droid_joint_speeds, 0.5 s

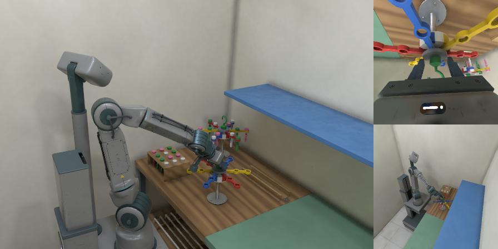R joints 36 -18 29 135 55 34 -68, 454 53 177, 61 26 -75, -39 92 0, 56. Torso joints 376. Base. Camera -287 -1035 934, 43 81 -40, 89 -46 3

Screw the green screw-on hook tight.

[0.24, 0.09, 0.31, -0.25, -0.62, 0.26, 0.62, 0.49, 0.000, 0.000, 0.000, 0.000]
